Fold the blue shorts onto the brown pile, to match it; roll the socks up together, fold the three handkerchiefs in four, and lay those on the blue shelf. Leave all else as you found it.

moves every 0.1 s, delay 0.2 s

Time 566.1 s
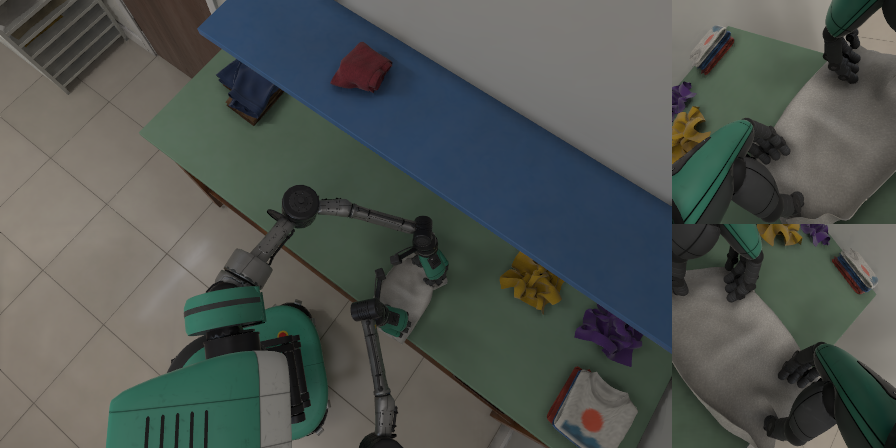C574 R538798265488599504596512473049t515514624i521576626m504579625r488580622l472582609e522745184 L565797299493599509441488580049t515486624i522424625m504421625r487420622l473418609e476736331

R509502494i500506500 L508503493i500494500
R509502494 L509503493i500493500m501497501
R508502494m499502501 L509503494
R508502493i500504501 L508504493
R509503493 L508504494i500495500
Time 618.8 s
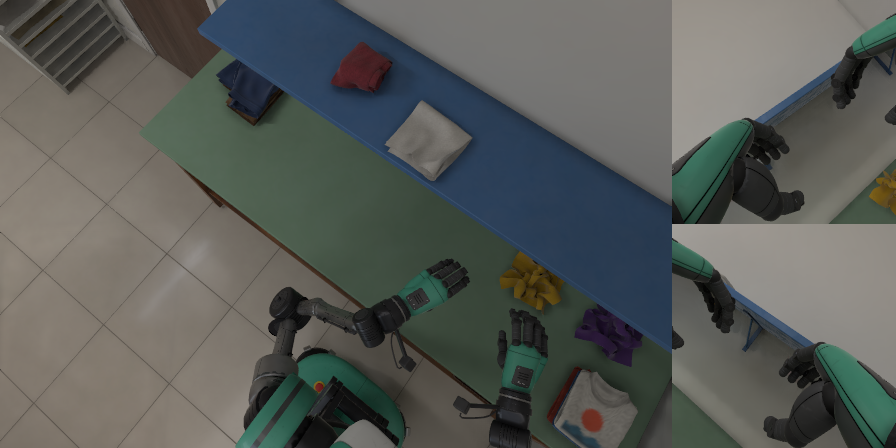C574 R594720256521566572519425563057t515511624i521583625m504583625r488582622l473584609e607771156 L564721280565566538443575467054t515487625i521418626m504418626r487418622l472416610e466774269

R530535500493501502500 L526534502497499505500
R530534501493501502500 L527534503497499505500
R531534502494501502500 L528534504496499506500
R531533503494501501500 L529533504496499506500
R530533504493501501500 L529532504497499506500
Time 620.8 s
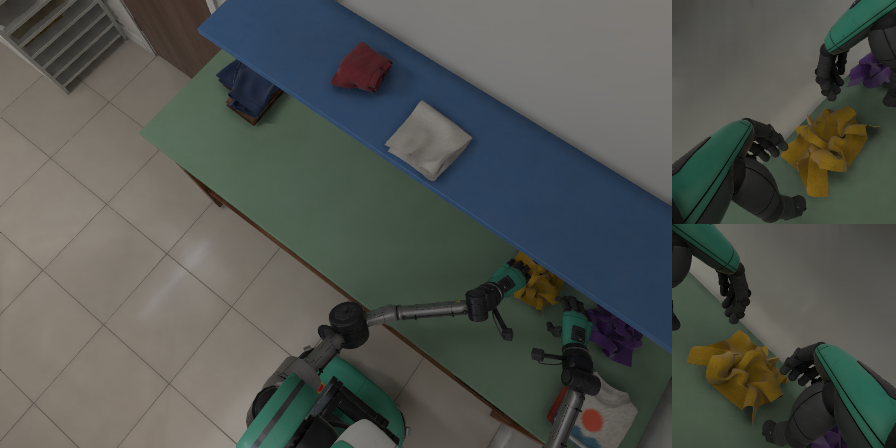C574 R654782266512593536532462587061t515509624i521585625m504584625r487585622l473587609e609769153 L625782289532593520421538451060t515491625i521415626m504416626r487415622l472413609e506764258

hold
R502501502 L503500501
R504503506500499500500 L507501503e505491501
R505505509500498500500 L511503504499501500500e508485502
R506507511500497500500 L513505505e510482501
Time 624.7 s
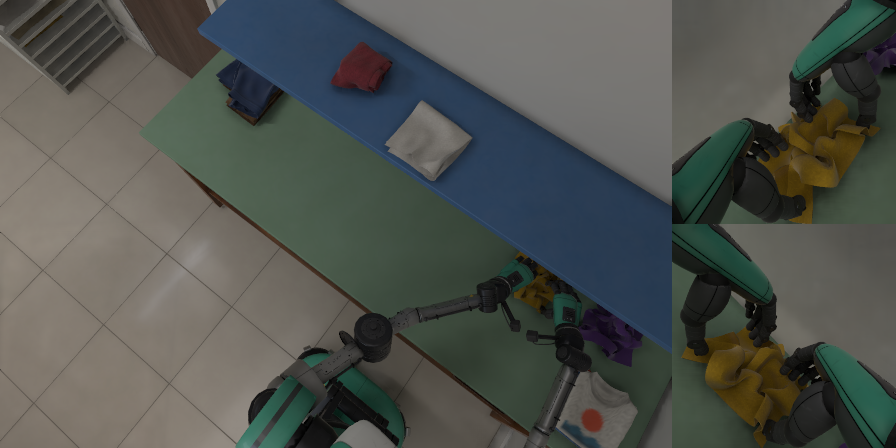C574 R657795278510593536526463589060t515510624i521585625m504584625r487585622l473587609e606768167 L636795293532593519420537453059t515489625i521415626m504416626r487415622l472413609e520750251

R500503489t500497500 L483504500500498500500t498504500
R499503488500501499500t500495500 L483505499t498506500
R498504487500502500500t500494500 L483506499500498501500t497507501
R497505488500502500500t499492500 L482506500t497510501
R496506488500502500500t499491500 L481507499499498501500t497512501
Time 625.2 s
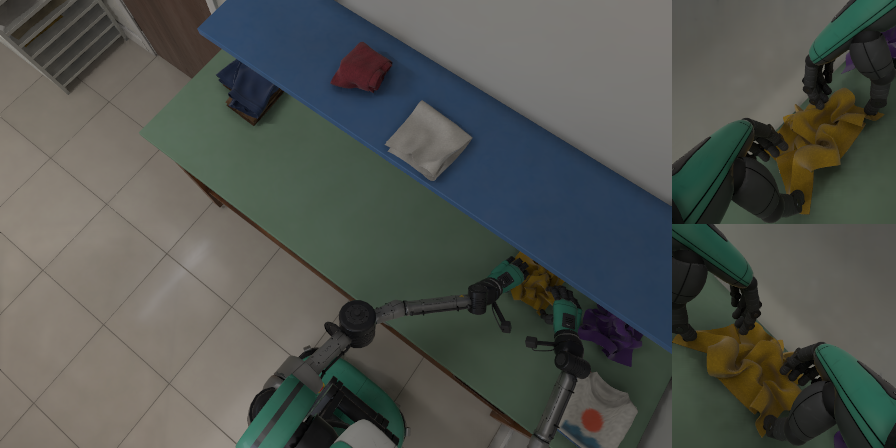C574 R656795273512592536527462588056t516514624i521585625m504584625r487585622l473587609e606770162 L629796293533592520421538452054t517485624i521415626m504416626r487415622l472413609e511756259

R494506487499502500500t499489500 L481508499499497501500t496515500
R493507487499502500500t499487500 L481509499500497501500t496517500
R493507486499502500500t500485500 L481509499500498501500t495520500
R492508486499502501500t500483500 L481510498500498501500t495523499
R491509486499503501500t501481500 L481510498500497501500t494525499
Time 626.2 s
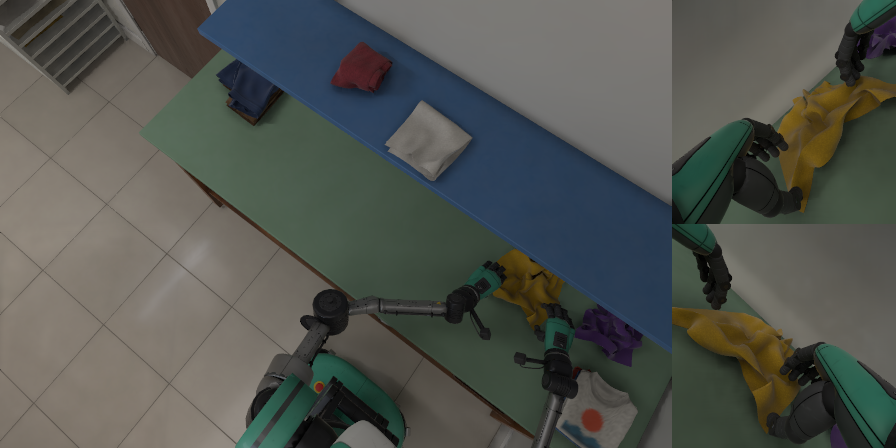C574 R650796261515592536534461585052t513518624i521585625m504584625r487585622l473587609e605776147 L613796290533592522426539446051t516482624i521415626m504416626r487415622l472413609e494764267

R488512486t505471498 L482514492t496535496
R487512486498501501500t505470497 L482514491t496533496
R487513487498501501500t506469497 L482514490500499502500t497531496
R486513486498502501500 L482514490t498529497
R485513486t507470496 L482514489500499502500t499527497
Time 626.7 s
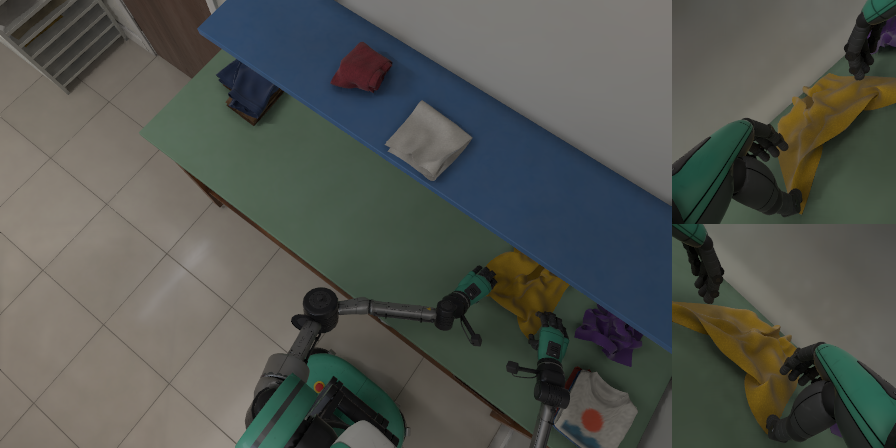C574 R645796255516592536535461585054t513516624i521585625m504584625r487585622l473587609e603778139 L605796287532592522427539444052t514483624i521415626m504416626r487415622l472413609e487767269

R485513486t508471497 L482514489499498502500t500525498
R485514486499501502500t509474497 L483513487t500524498
R484513487t510477497 L485512487t501523499
R484513488499501502500t510479498 L487511488500499501500t501524499
R487512491499501501500t511480498 L489511489
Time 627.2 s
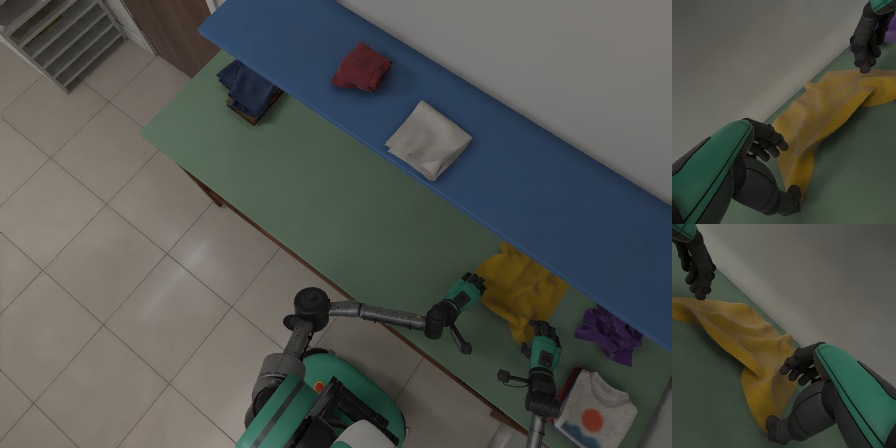C574 R638796249516592535537461584054t514516623i521585625m504584625r487585622l473587609e601779131 L597797281531592523428538442048t515478622i521415626m504416626r487415622l472413609e480771269

R489510493t511480499 L491511491t502525500
R492510495499501501500t509479499 L494510493
Lt502525501
R496509499t506480500
Lt502525501
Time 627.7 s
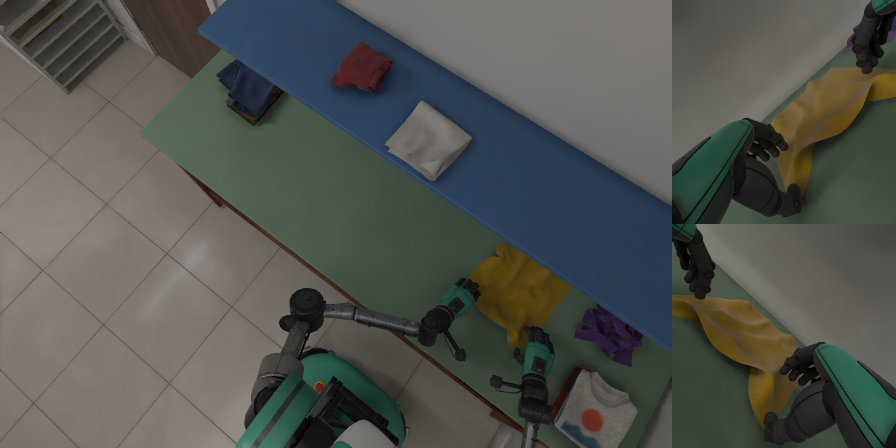C574 R635797246517592535538461584053t518517621i521585625m504584625r487585622l473587609e599780128 L594797278531592524429539442047t516478620i521415626m504416626r487415622l472413609e477772269

Rt505480500
Lt503525501
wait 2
Rt504481500
Lt503525501
R497509497 L496509497
R497508494 L493508496
R497507490 L489507495
R496506487t503480500 L486506494
R494506486t501481500 L484506494t500524500
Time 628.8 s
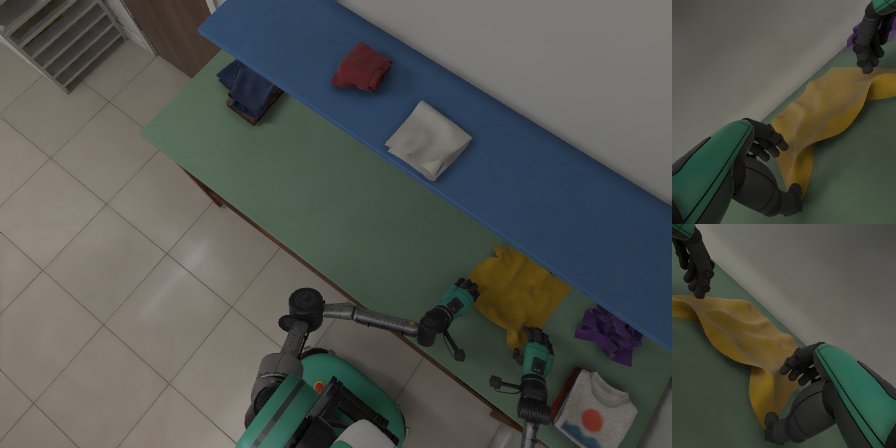C574 R634797245517592535538461584053t518517621i521585625m504584625r487585622l473587609e599780127 L593797278531592524429539442048t518478621i521415626m504416626r487415622l472413609e476772269

R494506486t499481500 L484507493
R493506486t497482500 L485507492t497521500
R493506486 L486507491t495520500
R492506485t496483500 L486507491t494520500
R491506485t495483499 L485507490t494519500e489500501
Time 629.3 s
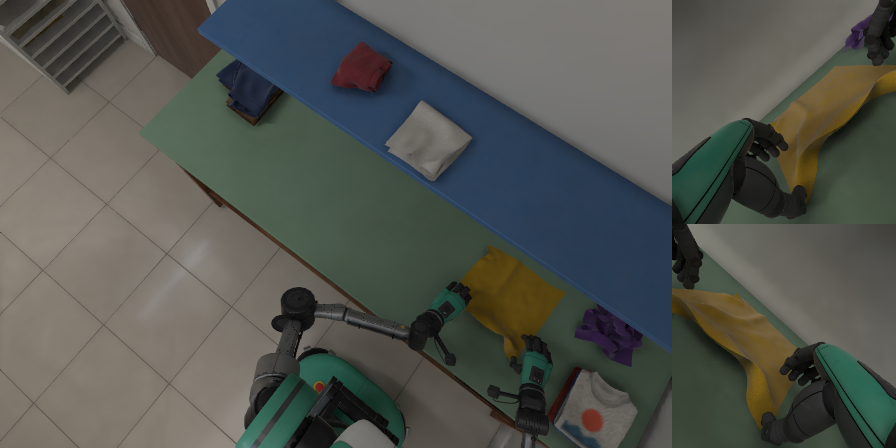C574 R632796239516592535539461584055t520515621i521585625m504584625r487585622l473587609e598778120 L586797275531592524429539442052t521483621i521415626m504416626r487415622l472413609e470773269

R491506486 L485506490t494519500
R491506487 L486506489
R491506487 L487506489t495518500
R491505487 L488506488
R490505487t499484500 L488506488
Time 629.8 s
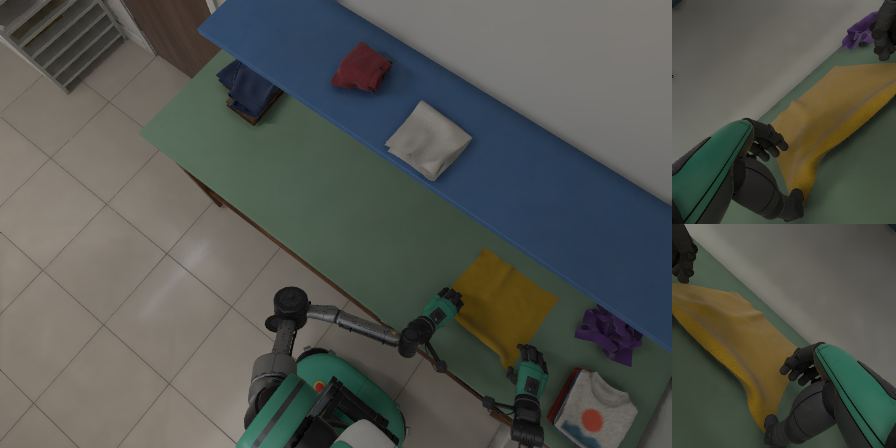C574 R627797232516592535539461584055t516514621i521585625m504584625r487585622l473587609e595776112 L579797270531592524429539442053t516484621i521415626m504416626r487415622l472413609e465774270

R490505487 L488506488
R490505487 L488506488t499517500
R490505487t500485500 L489506487t500517500
R489505487t501485500 L489506487
R489505487 L489506487499500501500t501517500
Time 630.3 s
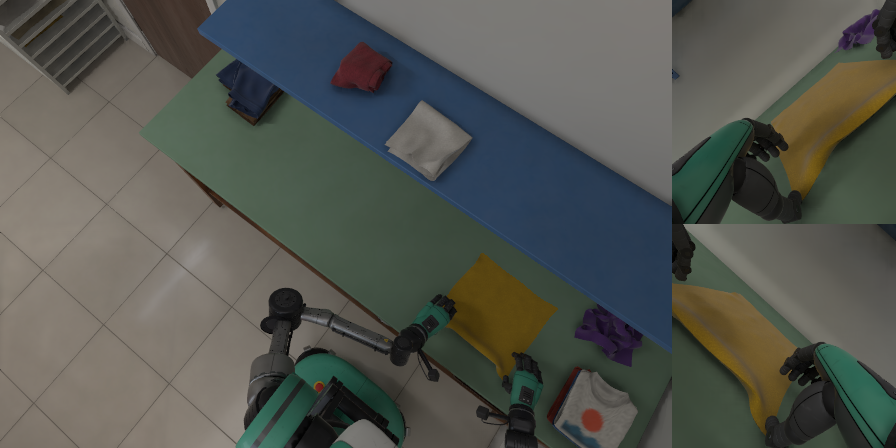C574 R623797227517592535539462584056t515513621i521585625m504584625r487585622l473587609e593775107 L574797266530592524429539442054t514485621i521415626m504416626r487415622l472413609e462775269

R489505488t502485500 L488506487e493501498
R489505488 L488506486t502517500e494500499
R490505489 L490506487e494501498
R490505490500500501500t503485500 L491506488
R492505492 L493505490t502517500
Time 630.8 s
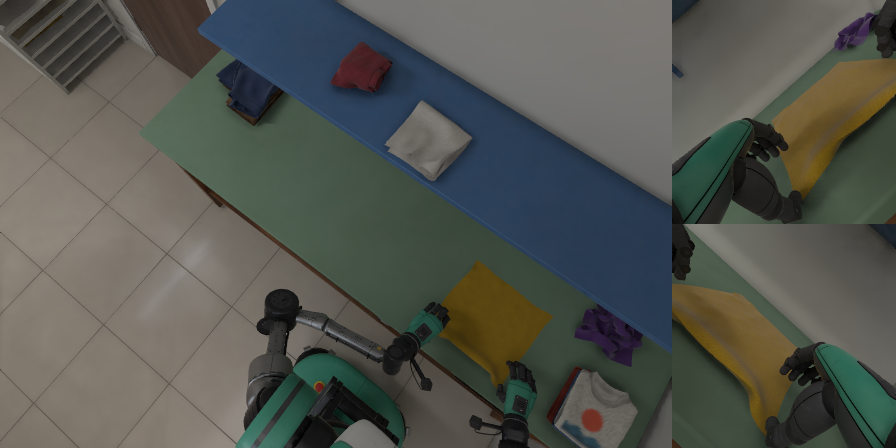C574 R618797221517592535538462584057t514513621i521585625m504584625r487585622l473587609e589773100 L569797260530592524429538441055t514485621i521415626m504416626r487415622l472413609e458775268

R494505494 L495506492
R496505496 L497506495t503517500
hold
hold
hold
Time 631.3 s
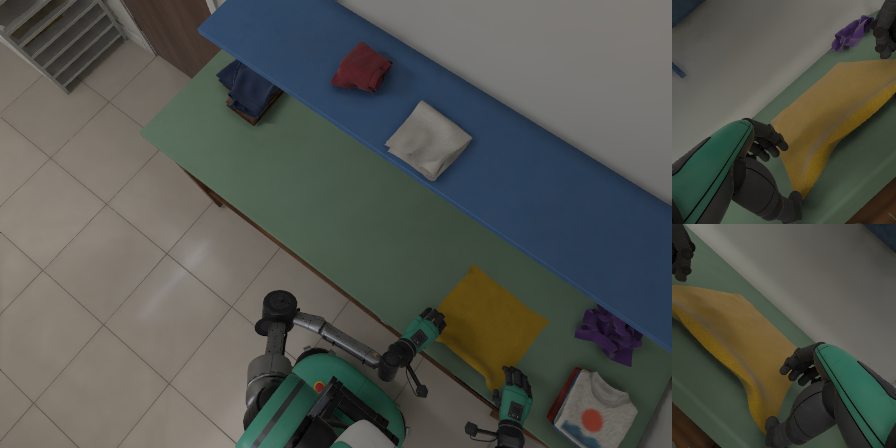C574 R615797219516592535538462584057t514513621i521585625m504584625r487585622l473587609e586772097 L567797257530592524429538442055t515486621i521415626m504416626r487415622l472413609e457776268

R499498499t503480500i500505500m500505500r500505500l500503500 L499499498t504522499i500495500m500495500r500495500l501497500
R500491500 L500492499
R502486503498502502500 L503487502498499503500
R505485508495505503500t500494500l500502499 L507485507496497505500
R509488515491508504500t498507503 L514487514494496507500t497494503l500499500
R514492521489509506500t498510503 L520492520493496509500t497490504
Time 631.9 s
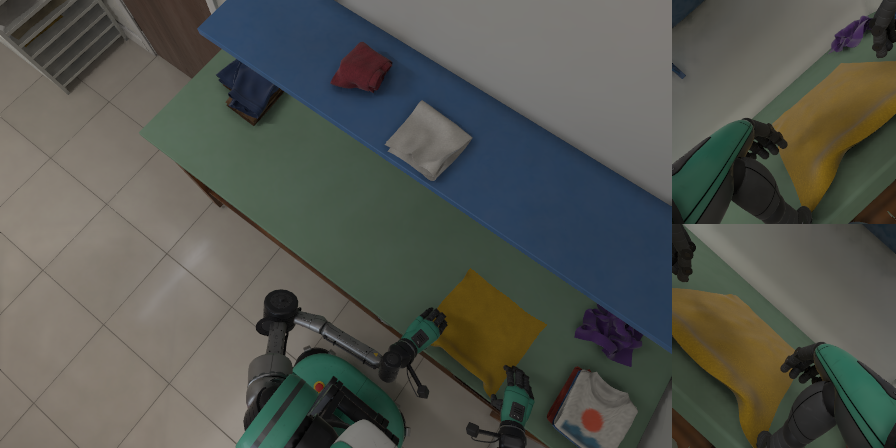C574 R615794219515593533540463584079t517495621i521589625m504589625r487589622l472590609e589772099 L567794257528593522428536441079t518505621i521411626m504411626r487410622l473410609e459775268

R516495524489509506500 L523495523492495510500t497490503l499499500
R517497525490509506500 L523498523492495509500e532490503
R515501524491508506500e514506548 L521502521492495508500e527490502
R515505523492507506500 L520506520493496507500
R514508521493506505500 L517509518494496506500
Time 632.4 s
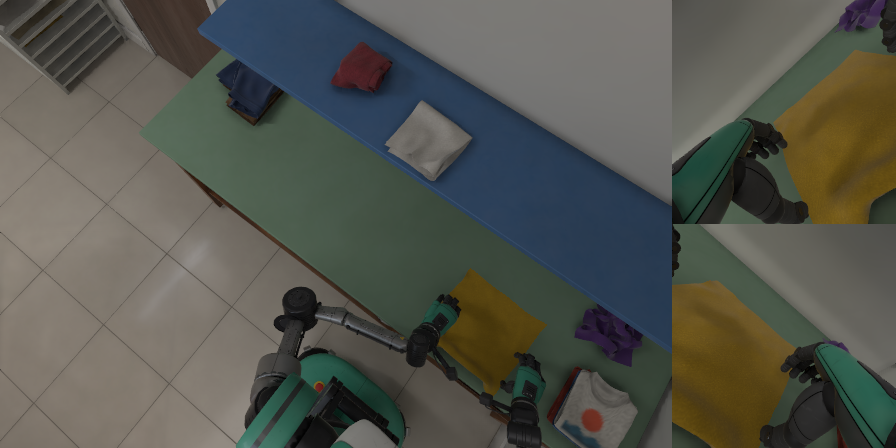C574 R623790229508599513557485581071t515504624i521589625m504589625r487589622l473588609e603775125 L577790267510599510429515431070t515496624i521411626m504411626r487410622l472409609e477770270

R512511518494506504500 L515511516495497505500
R509510514495505503500 L511510513496498503500
R506507510497503502500 L508507509497498502500
R503504505 L503504505
L501501501
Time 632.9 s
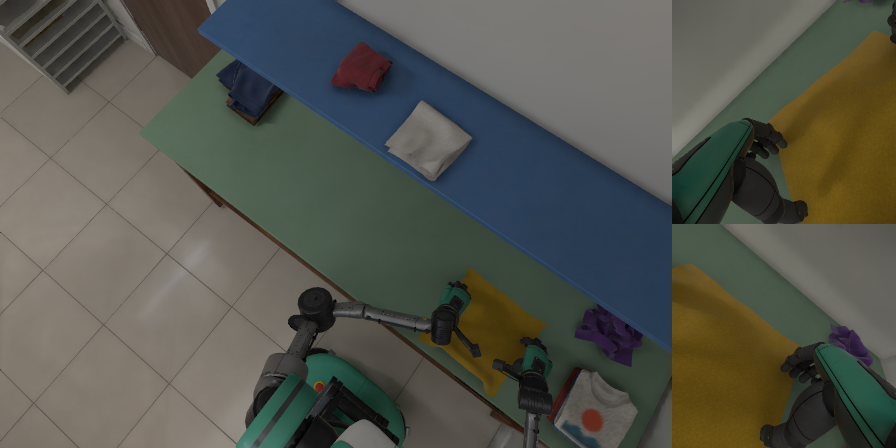C574 R629795238500600501565500576071t515504624i521589625m504589625r487589622l473588609e604776140 L584795274500600500432500426070t515496624i521411626m504411626r487410622l472409609e485769268

hold
hold
hold
hold
hold
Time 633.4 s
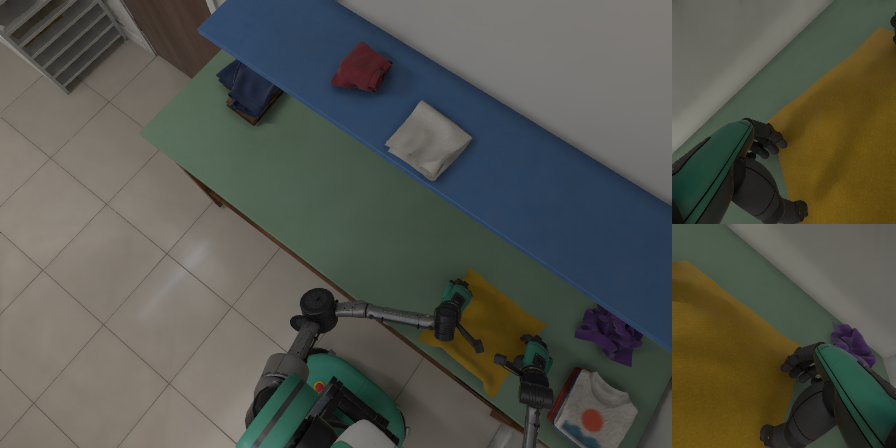C574 R629795239500600500566500575071t515504624i521589625m504589625r487589622l473588609e604776140 L585795275500600500433500426070t515496624i521411626m504411626r487410622l472409609e485768268

L499501500
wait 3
R500500498 L500500499
R500501495500501500500 L500501497
R500502494 L499501495
R499503494500501499500 L499501495
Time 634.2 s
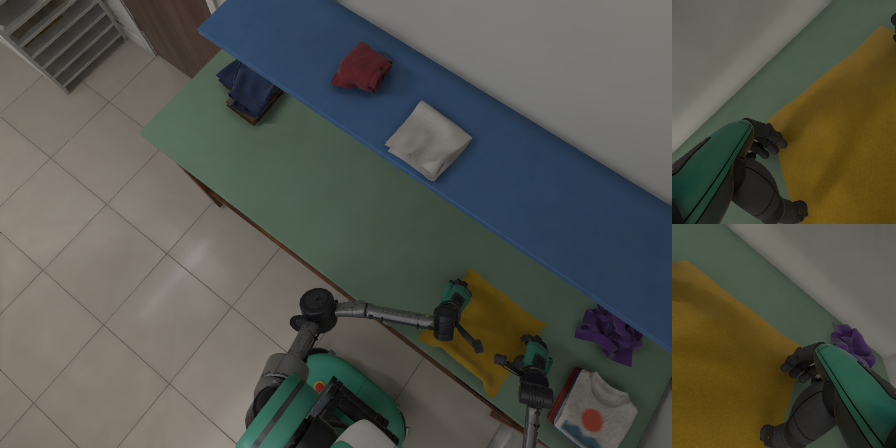C574 R629795238500600500566500576071t515504624i521589625m504589625r487589622l473588609e604776140 L585796275500600500433500426070t515496624i521411626m504411626r487410622l472409609e485769268

R499503495 L499501496501500499500
R499502495 L499502497
R500501497500501500500 L499501498
hold
hold
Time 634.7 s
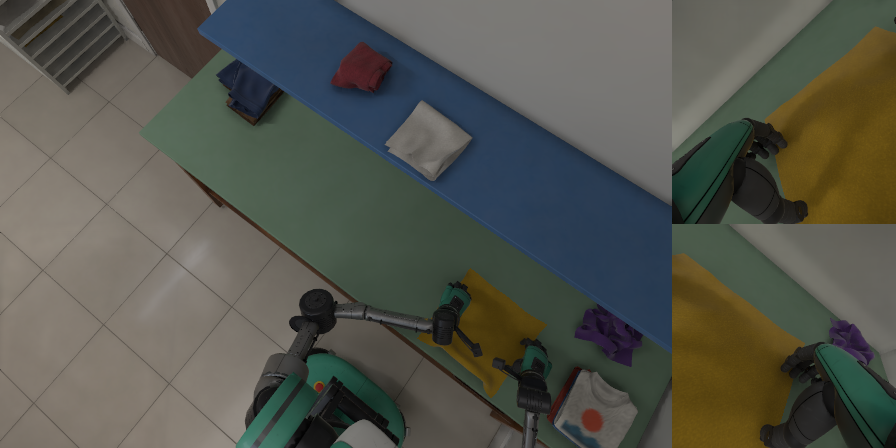C574 R629797236501600501567499575071t515504624i521589625m504589625r487589622l473588609e604777137 L584797273501600501433501426070t515496624i521411626m504411626r487410622l472409609e485770268

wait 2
R500501499 L500501500
R500502499 L500502500
R500503500 L500504499
R500503500 L500504499
R499503500 L500503500
